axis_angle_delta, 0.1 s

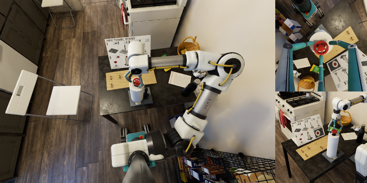R 446 -63 354, 0 0 -100, 94 34 0, 65, tips 0 -39 199, 34 20 199, -33 19 199. Camera 88 -15 1075, 37 -5 -93, -15 -99 0

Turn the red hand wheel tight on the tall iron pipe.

position: -0.1 0.0 0.0; rotation: 0.00 0.00 1.00 38.5; gripper: 6.5; thumb: 0.0 0.0 0.0; index: 0.0 0.0 0.0; middle: 0.0 0.0 0.0
